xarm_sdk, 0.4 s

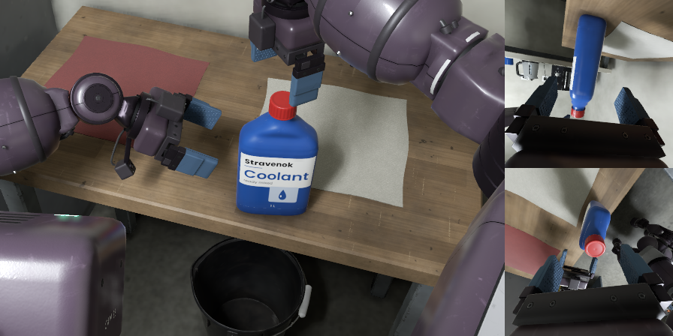R 760 -47 1026, 1 -2 -100, -73 -68 1, 94. L 732 51 890, 22 -88 -42, 97 25 0, 94. Camera 129 -145 1519, 67 14 -73, 26 -96 5
right.set_servo_cartesian([759.6, -47.4, 1025.8, 179.7, -1.0, -47.0])
right.set_gripper_position(850)
left.set_servo_cartesian([732.2, 50.7, 889.6, 180.0, 65.4, 104.2])
left.set_gripper_position(850)

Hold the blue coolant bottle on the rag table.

right.set_servo_cartesian([756.9, -49.7, 1021.9, 179.9, -0.5, -50.4])
right.set_gripper_position(561)
left.set_servo_cartesian([732.4, 41.5, 886.1, 180.0, 65.4, 104.0])
